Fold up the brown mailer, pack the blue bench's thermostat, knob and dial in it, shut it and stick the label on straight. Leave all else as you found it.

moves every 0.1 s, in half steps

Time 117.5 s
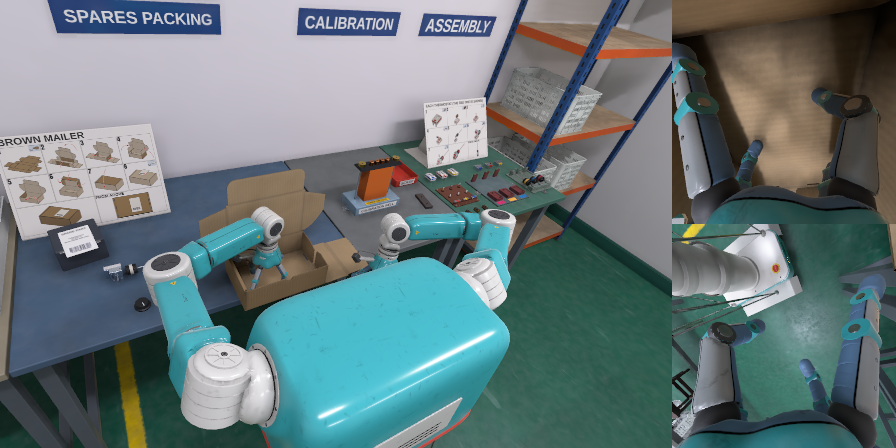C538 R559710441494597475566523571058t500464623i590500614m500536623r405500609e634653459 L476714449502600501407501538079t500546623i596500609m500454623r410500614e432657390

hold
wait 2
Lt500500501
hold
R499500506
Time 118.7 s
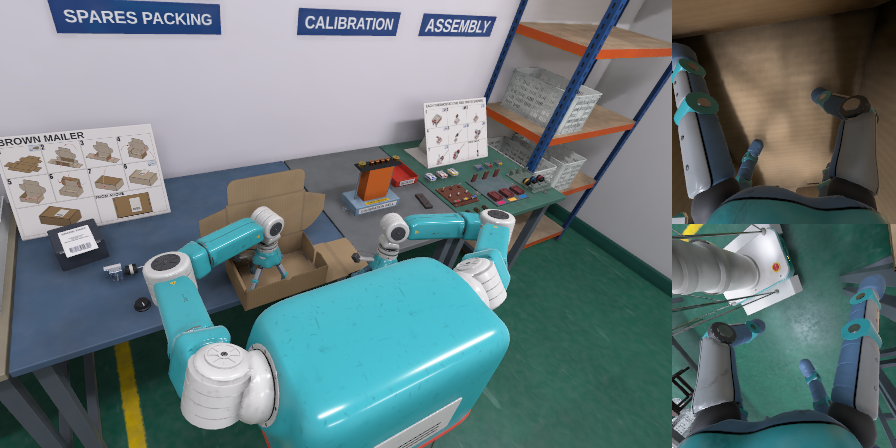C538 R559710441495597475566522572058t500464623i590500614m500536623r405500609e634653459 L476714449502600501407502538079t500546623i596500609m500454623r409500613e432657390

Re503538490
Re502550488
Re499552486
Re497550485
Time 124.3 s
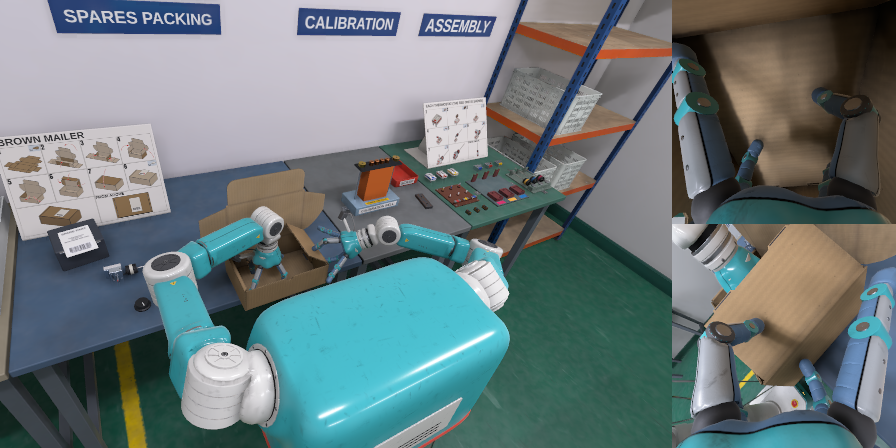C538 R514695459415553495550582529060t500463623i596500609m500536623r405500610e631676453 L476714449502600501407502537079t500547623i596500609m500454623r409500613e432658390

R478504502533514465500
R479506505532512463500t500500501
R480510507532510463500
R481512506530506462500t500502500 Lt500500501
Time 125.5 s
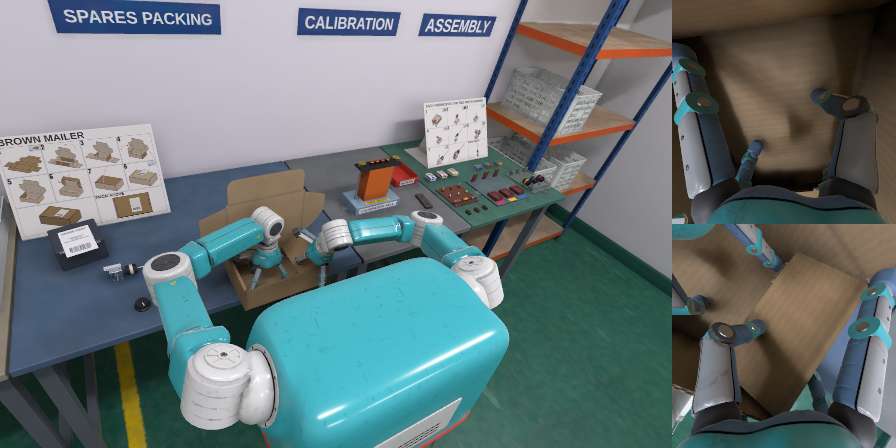C538 R508702461476587543590504543054t500466623i595500609m500534623r405500610e587665466 L476714449502600501407501537079t500546623i596500609m500453623r409500613e432657390

R503506515479532509500t500508498r501500501
R509508509472532510500t500507498i498500501m500493498
R511510506467532507500t500507499m500494499 Lm500498502
R511514504464530503500t500507499i499500501m500495499 Lt500501500
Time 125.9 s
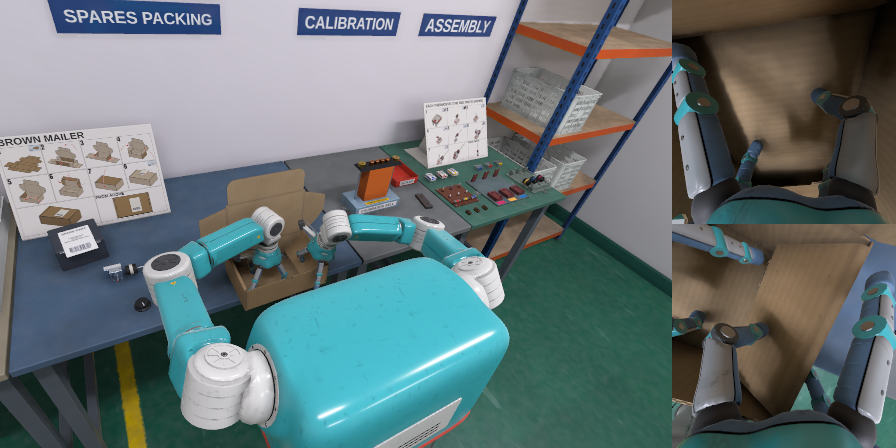C538 R510704461479593529597516519045t500469623i593500611m500528622r406500610e589669465 L476714449501600501407501537079t500546623i596500609m500453623r409500613e432657390

R513516500465522501500i498500502r501500501
R513520498466514500500t500508498m500497500
R513524493469510494500i498500501m500497500
R514526487474508490500i500500499m500495499
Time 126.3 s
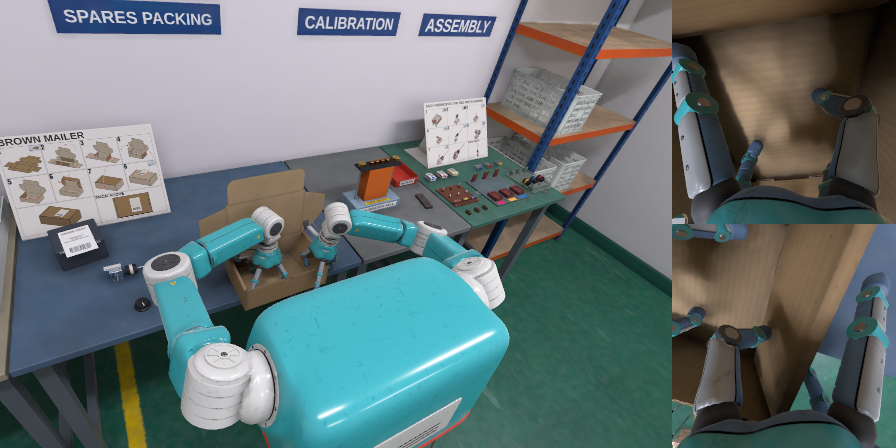C538 R513708459483598508599517504037t500474622i591500613m500525622r406500611e591673463 L476714449502600501407501537079t500546623i596500609m500453623r409500613e432657390

R512526486480504487500t500505499i501500499m500495499 Lt500501501
R509524487484500487500t500506499i498500502m500494498r502500501
R507516492491498491500t500506498m500494498
R505508498t500507498i496500503m500492498r501500501
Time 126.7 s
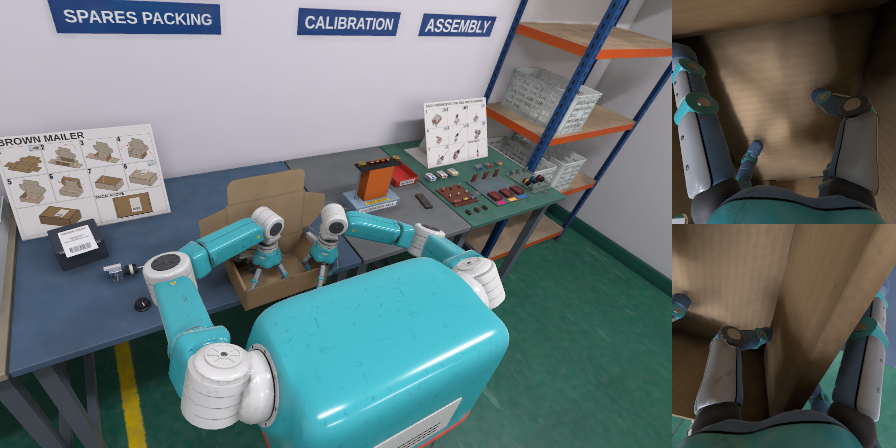C538 R515712457490600499599510502032t500476622i590500614m500521620r409500612e590674463 L476714449502600501407501537079t500546623i596500609m500453623r409500613e432657390

Rt500508498i500500499m500492498r504500503
Rt500509497i502500499m500492498
Rt500511496i499500500m500491497r503500502
Rt500512496i497500502m500490496r502500501 Lm500498503
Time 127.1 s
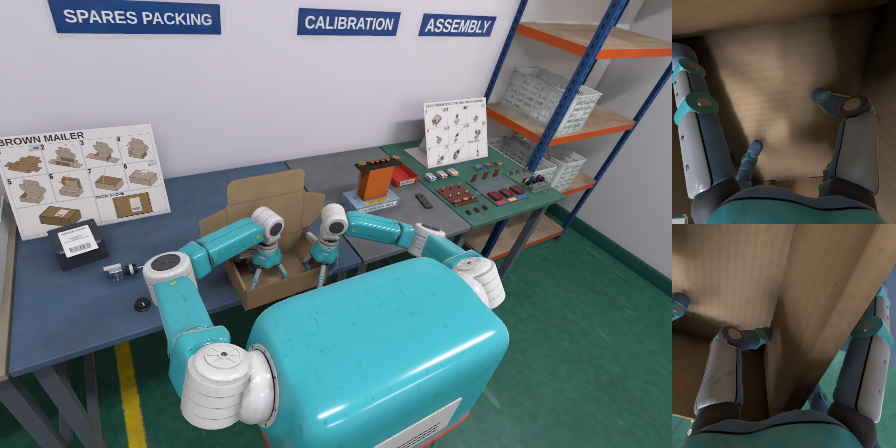C538 R515712457490600499599510502030t500476622i590500614m500520621r412500615e590674463 L476714449502600501407501537079t500546623i596500609m500453623r409500613e432657390

R502504501t500512495m500489495r502500501
R502502501t500514495i497500502m500486494r503500502
R503498499t500514494m500485493
R503496499i497500502m500484493r503500502 Lm500498502
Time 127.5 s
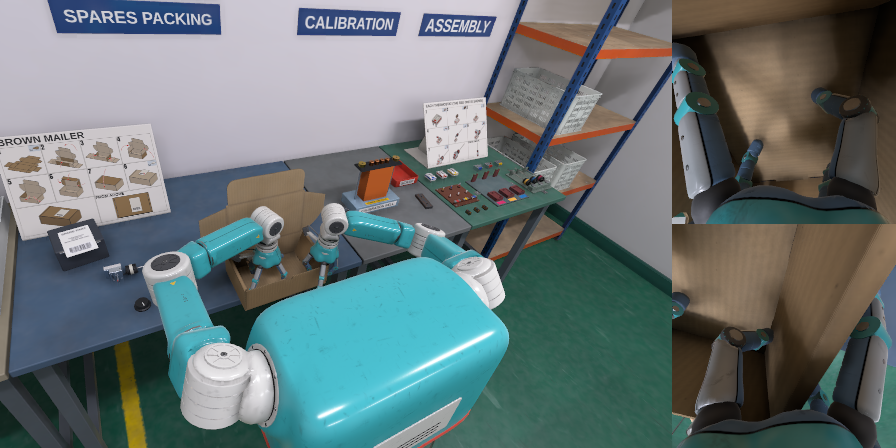C538 R515712457490600499600510502028t500478622i586500616m500519621r414500616e590674463 L476714449502600501407502537079t500546623i596500609m500454623r409500613e432657390

R507496504t500516493m500482492
R512496507t500517492m500481491r502500501
R516498509t500519491i498500501m500481490r502500501
R518498512t500521490i498500501r502500501 Lt500502501
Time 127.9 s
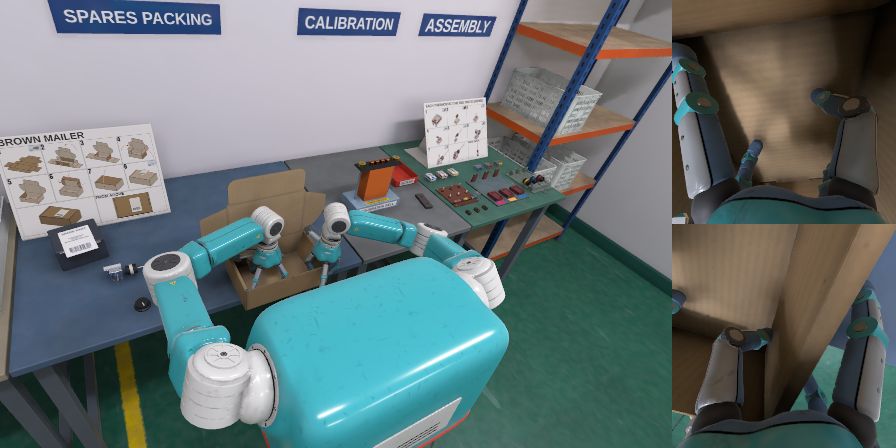C538 R517712458490600499599510503021t500478622i584500617m500512619r417500618e592674463 L476714449502600501407502538079t500546623i596500609m500453623r409500613e432657390

R517498511t500523489i498500501m500484491r502500501
R515498510t500523487i498500501r502500501
Rt500522487m500490495 Lt500503501
Rt500520488i498500502m500491496r502500501 L496530495m500500501
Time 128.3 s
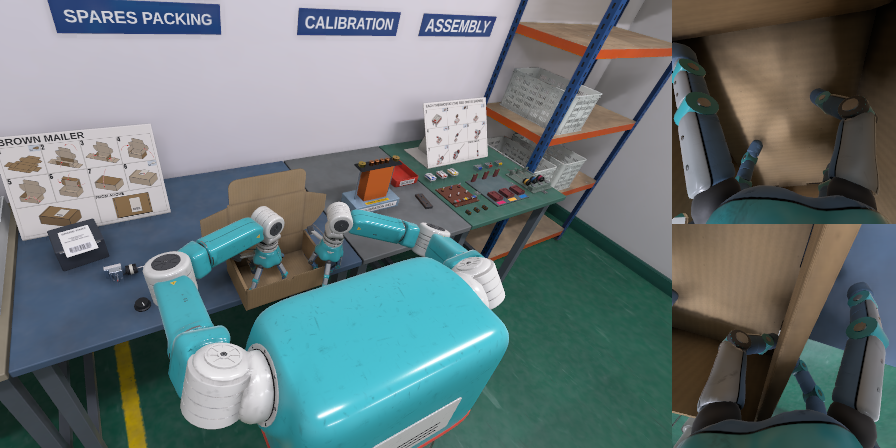C538 R519712459490600498599510503007t500485620i582500618m500505616r418500618e594674463 L476714449502600501407502538079t500545623i596500609m500452624r409500613e432657390

Rt500521487i498500502m500490495r502500501 Lt500504500
Rt500521486i497500502m500489494r503500502 Lm500501501
Rt500522484i499500501m500488492 Lt500505500
R503502504t500523484m500487492
R499508502t500524483i499500500m500486491r502500501 Lt500505501
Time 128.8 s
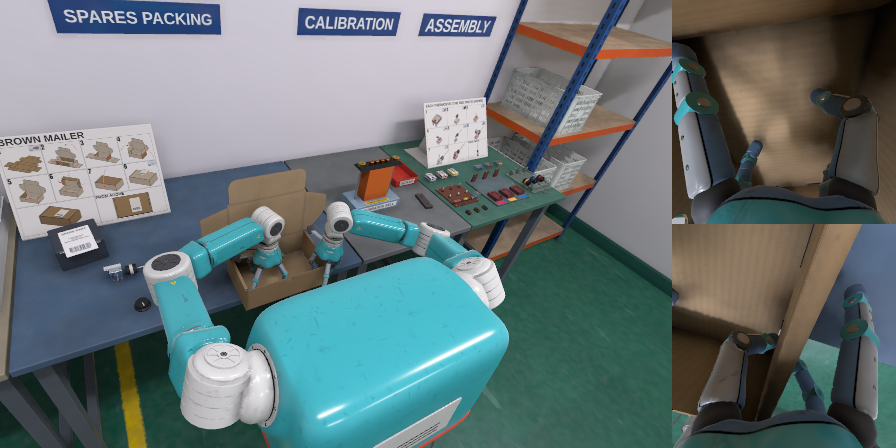C538 R518711459491600498600510503007t500485621i581500620m500505617r421500620e594674463 L476714449502600501407502538079t500545623i596500609m500453623r409500613e432657390

R499514502505502491500t500524482i501500499m500485490r502500501 Lm500501502
R500520500509500484500t500519487m500488492 Lm500501502
R502522501507500488500t500506497i502500499m500495498r499500500e486494501 Lm500501502r497500497
R502516501502500496500t500498501m500499500
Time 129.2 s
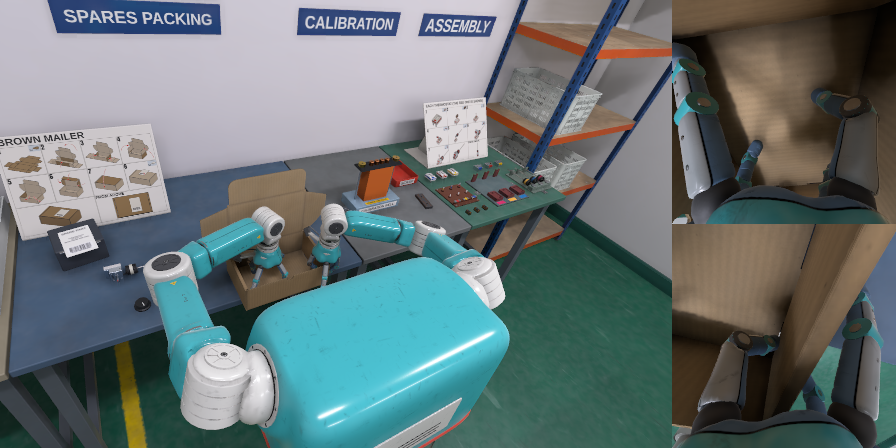C538 R518712458497600503600503504006t500487620i581500619m500507617r422500621e590672464 L476714449502600501407501538079t500546623i596500609m500453623r409500613e432657390

R501494498498490508500t500496502i500500501m500501500 Lt500505501
R500476496493482517500m500501500 Lr496500497
R497474496494486515500t500499500
R496486500t500501500m500499499 Lm500501502
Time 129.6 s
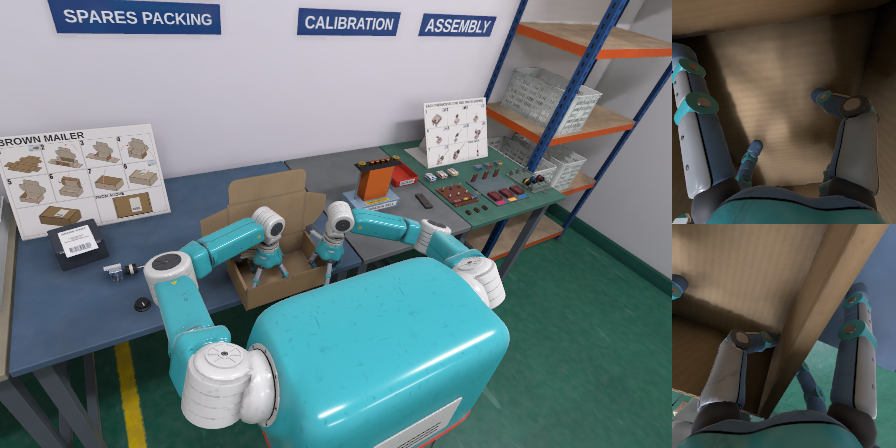C538 R518709457488599499599512512012t500484621i582500620m500509618r420500620e594671464 L476714449502600501407501538079t500546623i596500609m500453623r408500612e432657390

Rm500498499 Lm500501502r497500497
Rm500497498 Lr497500497
R499494502501500498500m500496498
R497464501503500495500m500496497 Lr498500498
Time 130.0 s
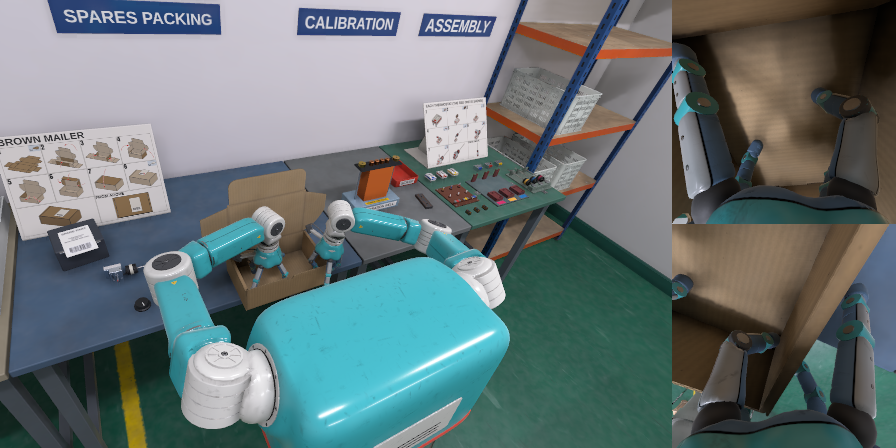C538 R518709458488599499599512513012t500485621i581500620m500510618r421500620e594671464 L476714449502600501407501538079t500546623i596500609m500453623r407500611e432657390

R495432502505500491500m500495497e476432523
R491416504507506488500e472396530
R487416507506518489500e467392523 Lr498500498
R487440511501542494500m500494497e480428512 Lm500502502
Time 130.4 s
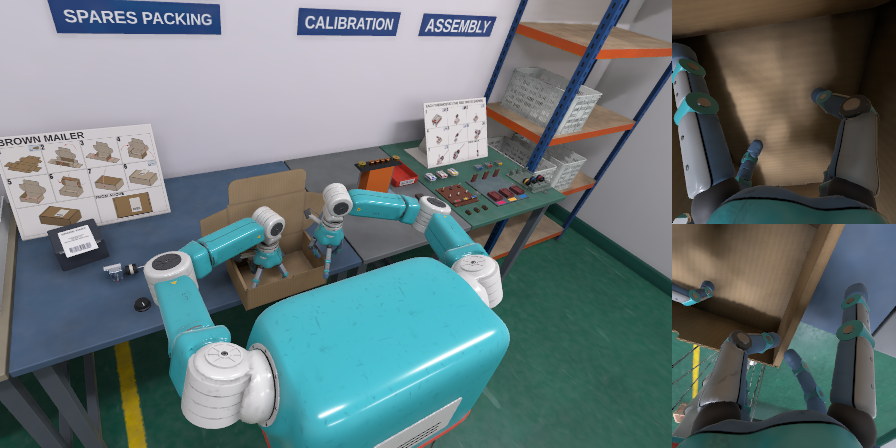C538 R517692458496600504600504507009t500485621i581500620m500507617r421500620e588652469 L476714449502600501407501538079t500546623i596500609m500453623r408500612e432657390

R489470519498564499500t500499500i505500497m500503501r495500497e490450506 Lr498500498
R488488526496572503500t500497501i506500496m500509505r491500494e498468504 Lr498500498
R487496525498572504500t500496501i511500492m500512506r487500491e491492500 Lr498500498
R484504525498572504500i508500494m500510505r488500491
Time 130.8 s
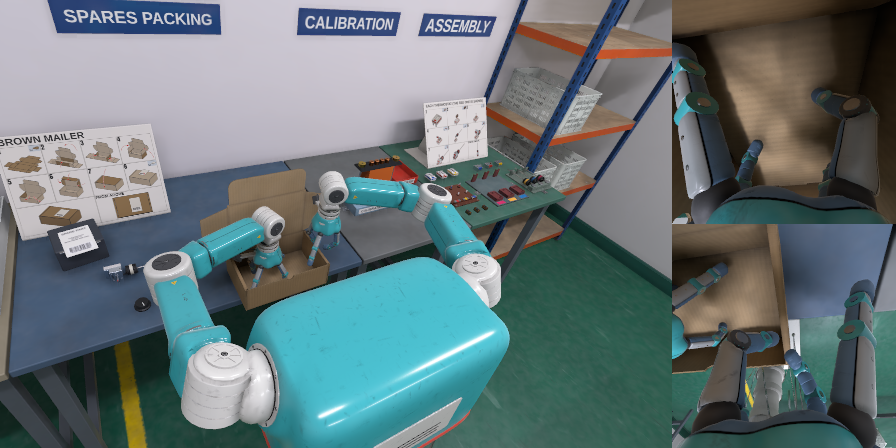C538 R514688463497600505590505457016t500482622i586500617m500512620r414500616e586645470 L476714449502600501407501538079t500546623i596500609m500454623r409500613e432657390

R485510528498574504500t500498501m500507503r491500493
R488512523498572504500 Lr496500497
R491516513496564503500m500503501r497500497
R494520506499538502500i503500497
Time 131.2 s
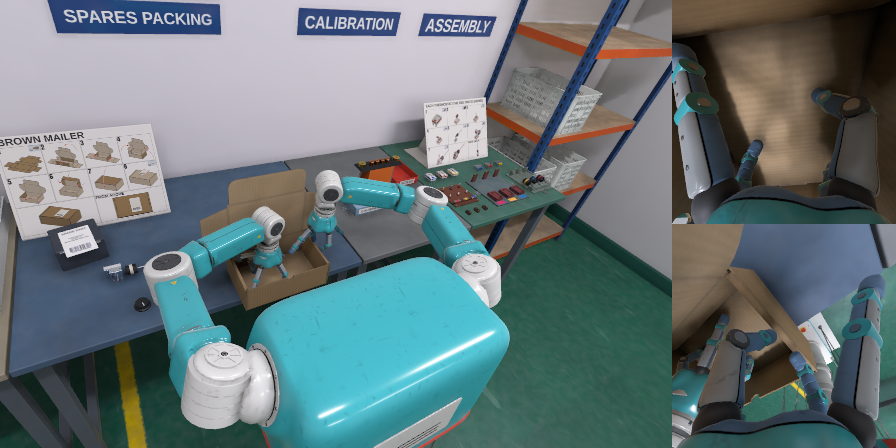C538 R512691467497600505556505417025t500480623i590500614m500519622r405500609e584648470 L476714449502600501407501538079t500546623i596500609m500454623r408500613e432657390

R498524504500514500500 Lr497500497
R501528503i504500497 Lm500502501r497500497
R500532504 Lr497500497
R500530504t500501500i506500494m500503502 Lt500504500m500501501r498500498
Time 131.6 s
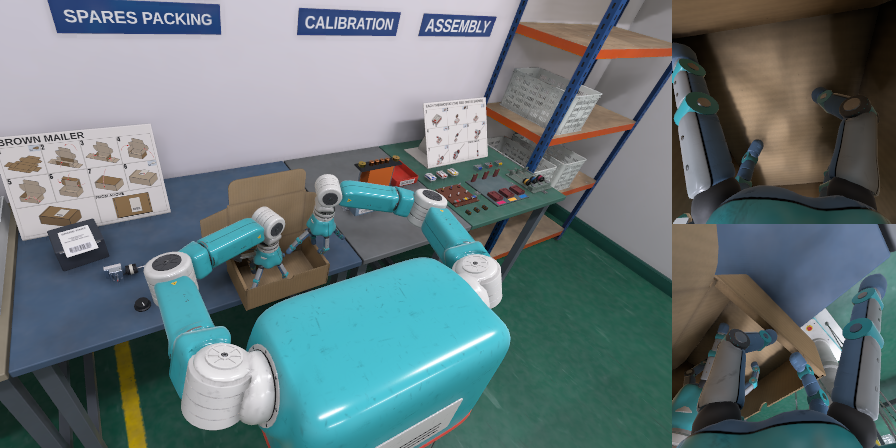C538 R512693467496600505550506414025t500481623i591500613m500519621r404500608e584649469 L477714449502600502407501538079t500547623i596500609m500454623r407500612e432657390

Rt500505498i504500496m500496500r500500501
Rt500511495i500500499m500488496r502500502 Lt500503500
R502528505t500518491i498500502m500478490r504500503 Lr498500498
Rt500519490i496500503m500478487r505500504 Lr496500496
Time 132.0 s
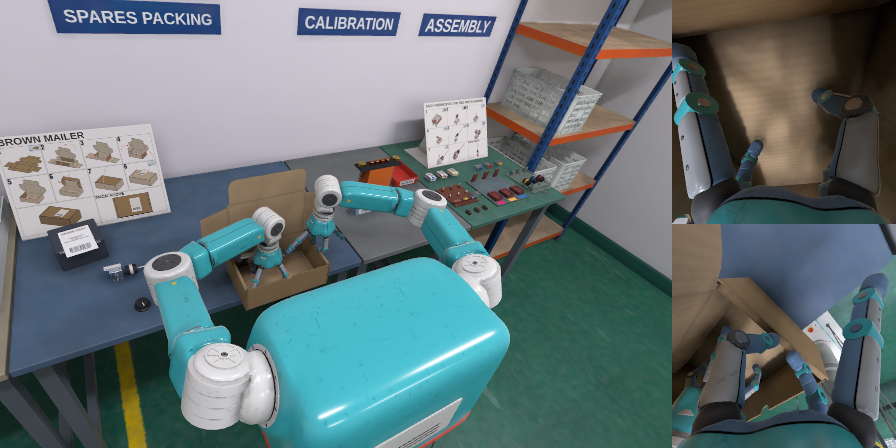C538 R511694468496600506550507414008t500488619i591500613m500510617r406500610e584650469 L476715449502600501407501538080t500546623i596500609m500454622r408500613e432657390

Rt500511495i496500503m500486492r505500504 Lt500503501m500501502r495500496
R502508496t500481509i504500497m500518509r497500498 L493522496t500508501m500496502
R502480496t500478510i506500495r496500497 L493502496t500513501m500491502
R505452498t500476510r495500496 L492482498500500504500t500515500m500490502
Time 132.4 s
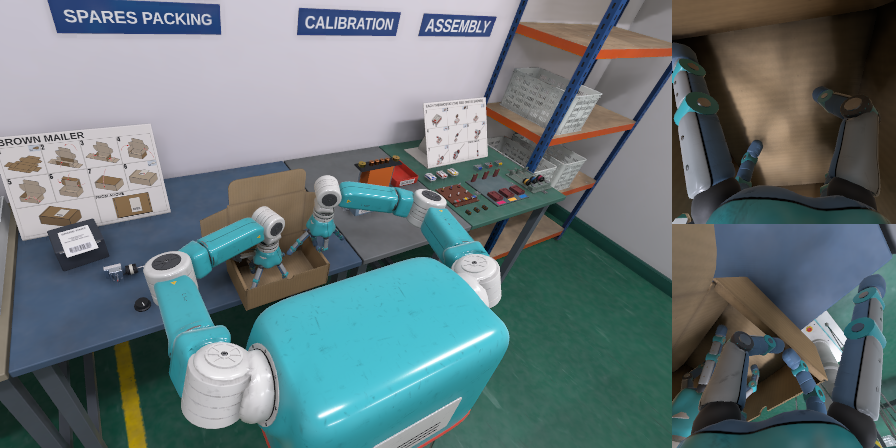C538 R512694467497600505550506414014t500485621i591500613m500512619r406500611e584649469 L476714449502600500407501537086t500551624i596500609m500452623r405500610e432657390

R517450502500504500500t500487504i504500497m500512504 L496476503513504509500t500508500m500490501
R531464501500510500500t500501499m500505501 L501478510525508516500t500499500m500497500
R537472504498512499500t500506498i503500497m500502500 L502484513529508518500t500495500m500501499
R536476506498512499500i503500498 L499488515527508517500
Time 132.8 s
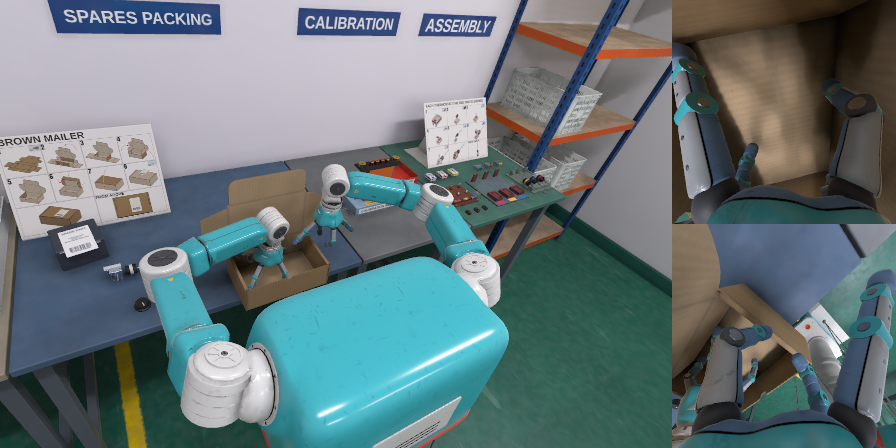C538 R517685468498600505545505411034t500475624i594500610m500522623r404500609e589645470 L475711451492599515410486541100t500557624i596500609m500444624r404500609e430654390

R534476505498512499500e535476503 L498490512526508519500
R535476503498512499500e538466502 L496490516524508518500
R535476503500512500500e534472500 L479492534516506509500
R535478503500512500500i501500499 L463496551
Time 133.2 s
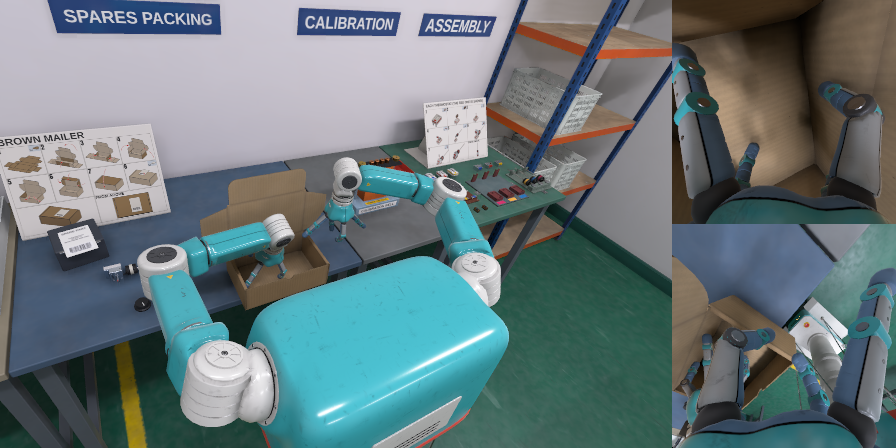C538 R525680469498600504536505407031t500478623i595500610m500522623r404500609e596639471 L473709457483593532414470542095t500554623i596500609m500446624r404500609e430652390

R534476505498512499500 L454498559
R536476506498510499500 L456498560500502500500
R534476505500512500500 L455498557
R535476503500512500500 L455498557
